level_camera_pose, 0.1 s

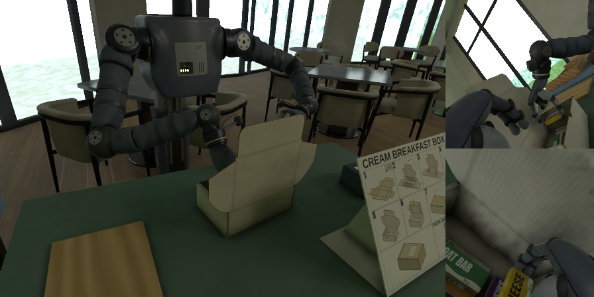R 41 452 652, 0 100 0, 61 0 -79, 55, tips 15 8 124, 23 78 125, 6 78 125, -10 43 56, -22 42 51. L 205 370 864, -42 71 -57, 42 71 57, 27, tips 15 -26 124, 24 -67 125, 7 -68 125, -10 -40 66, -22 -39 60. Base. Camera 1311, 1 44 90, 100 -3 0
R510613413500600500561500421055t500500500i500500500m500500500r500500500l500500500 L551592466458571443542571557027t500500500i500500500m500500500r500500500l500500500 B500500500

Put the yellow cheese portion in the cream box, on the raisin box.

R510620413500600500561500421041t501512500i500493500m500493499r500499500l501499501 Ll500500499
